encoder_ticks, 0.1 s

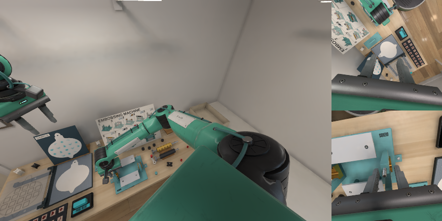R joints 64 18 -101 85 65 -70 90, 534 -29 84, 0 0 -100, 28 96 0, 35. L joints 108 23 -94 89 -73 93 -89, 605 61 534, 0 0 -100, -44 90 0, 47. Torso joints 861. Base. Camera 119 -58 840, 54 -52 -66, -69 -73 0
2775,2255,899,3017,2790,1252,3076,35,3280,2311,974,3056,1213,3108,1040,47,861,0,0,2048

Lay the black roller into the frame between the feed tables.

2815,2273,913,3073,2819,1213,3057,35,3280,2311,974,3057,1213,3107,1040,47,862,0,0,2048
